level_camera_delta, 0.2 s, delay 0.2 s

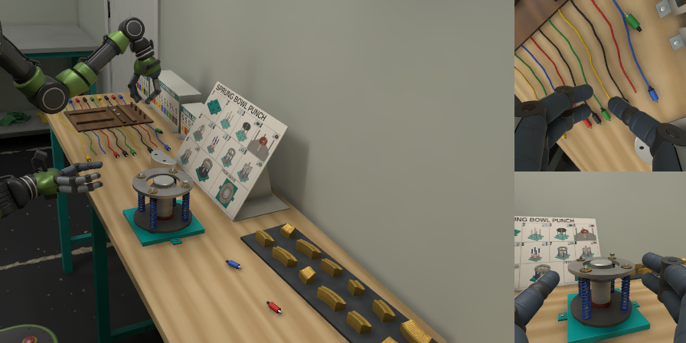R -351 624 1192, 95 -17 24, 23 -9 -97, 86, tips 0 -52 146, 12 51 146, -12 51 147. L -343 623 1766, -14 99 1, 98 14 -13, 16, tips 0 17 145, 12 -16 146, -12 -16 146. Base. Camera 783, 4 44 90, 100 -9 0

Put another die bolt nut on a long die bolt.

R500500500500500500501t500500500i500500500m500500499 L435535592501467499500t500500500i500500500m500500500 B500500500
